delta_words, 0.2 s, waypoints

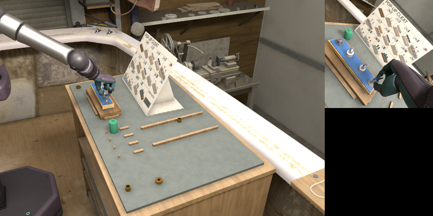R -254 678 1228, 2 100 1, 74 -3 68, 4, tips 15 34 124, 16 61 125, 7 45 63, -10 43 56, -22 42 51. Base. Camera 792, 0 52 85, 100 0 0

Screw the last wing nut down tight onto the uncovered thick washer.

R left 1 down 9 tipaway 0 close 4t501510497i502490497r500500500l500500500 B500500500
